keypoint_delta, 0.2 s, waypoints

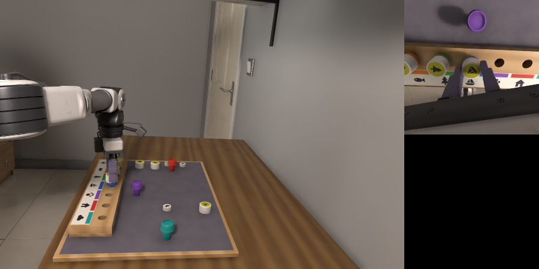R -232 384 821, 1 100 0, 41 0 -91, 32. Base. Camera 459, 2 28 96, 100 -9 0

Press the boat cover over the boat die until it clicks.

R500511500513500471487500529 B500500500
